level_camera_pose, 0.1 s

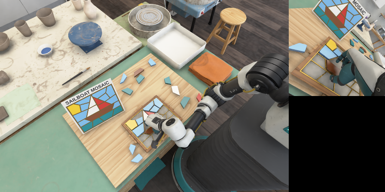R 25 875 294, -1 100 2, -73 -2 69, 29, tips 15 16 125, 15 77 126, 6 43 67, -10 40 58, -22 40 53. Base. Camera 924, -1 87 49, 100 1 0
R506719324499600502427498569029t500500500i500500500m500500500r500500500l500500500 B500500500

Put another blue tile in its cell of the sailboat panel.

R505715323498600502427498568030i500501500m500500506r500500504l501500503
